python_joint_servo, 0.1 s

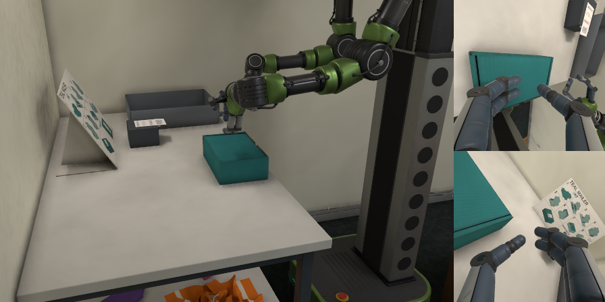R joints 10 -11 96 40 -70 -13, 545 -178 943, 89 27 -37, 46 -51 73, 14, tips 0 -15 143, 12 16 145, -12 16 145. L joints 3 19 67 75 -91 82, 586 61 973, 5 -58 -81, -3 -81 58, 25, tips 0 21 144, 12 -21 146, -12 -22 146. Torso joints 778. Base. Camera 932 1227 1375, -26 -89 -38, -96 28 0
right.servo_j([0.182, -0.194, 1.677, 0.693, -1.216, -0.220])
right.gripper.move(0.014)
right.move_thumb(0.000, -0.015, 0.143)
right.move_index(0.012, 0.016, 0.145)
right.move_middle(-0.012, 0.016, 0.145)
left.servo_j([0.054, 0.329, 1.167, 1.316, -1.584, 1.431])
left.gripper.move(0.025)
left.move_thumb(0.000, 0.021, 0.144)
left.move_index(0.012, -0.021, 0.146)
left.move_middle(-0.012, -0.022, 0.146)
torso.move(0.778)
base.move(0.000, 0.000, 0.000)

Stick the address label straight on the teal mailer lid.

right.servo_j([0.200, -0.133, 1.563, 0.478, -0.954, -0.296])
right.gripper.move(0.024)
right.move_thumb(0.000, -0.021, 0.145)
right.move_index(0.012, 0.020, 0.147)
right.move_middle(-0.012, 0.020, 0.147)
left.servo_j([0.065, 0.328, 1.162, 1.342, -1.597, 1.438])
left.gripper.move(0.029)
left.move_thumb(0.000, 0.024, 0.145)
left.move_index(0.012, -0.023, 0.146)
left.move_middle(-0.012, -0.023, 0.147)
